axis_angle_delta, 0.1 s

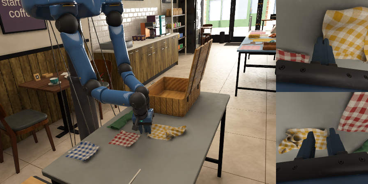R 509 -204 874, -7 37 -93, -95 -30 -4, 35. L 463 -107 815, 14 -12 -98, 98 17 12, 2. Base. Camera 996 -1052 1451, -49 80 -34, 87 49 -7

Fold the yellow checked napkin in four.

right position: 0.0 0.1 -0.1
left position: 0.0 0.1 0.3; gripper: 0.0
